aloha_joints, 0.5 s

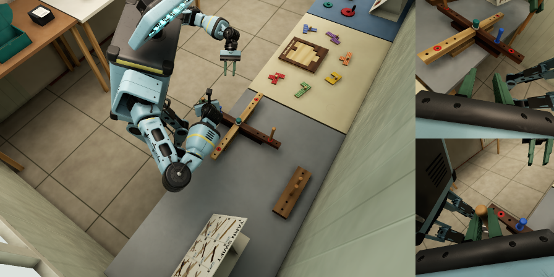R joints 78 61 -78 137 -71 48 -52, 258 -80 194, -28 77 -57, 94 34 1, 13. L joints 40 57 -34 118 -76 61 -58, 380 162 143, 0 -83 -55, -100 0 0, 34. Torso joints 469. Base. Camera 382 -891 1240, -7 50 -86, 100 8 -4
[0.694, 0.992, -0.593, 2.060, -1.322, 1.067, -1.009, 0.31, 1.355, 1.064, -1.354, 2.385, -1.231, 0.846, -0.907, 0.11, 0.469, 0.000, 0.000, 0.000]

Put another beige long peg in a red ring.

[0.693, 0.992, -0.593, 2.059, -1.322, 1.067, -1.010, 0.31, 1.343, 1.018, -1.371, 2.393, -1.248, 0.873, -0.925, 0.00, 0.469, 0.000, 0.000, 0.000]
